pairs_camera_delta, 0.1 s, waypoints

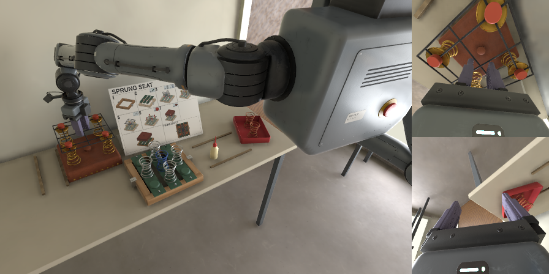R 406 -6 1104, -19 53 83, -98 -9 -17, 94. L -468 -29 995, -5 78 62, 20 -60 77, 32. Base. Camera 773, 5 -78 -62

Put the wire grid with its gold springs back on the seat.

R: position x=-2 y=+0 z=+0 | L: position x=+17 y=-6 z=-46 rotation rx=+0.2 ry=+0.5 rz=+0.2 grip=-32 | base forward=+0 left=+0 turn_left=+0.0
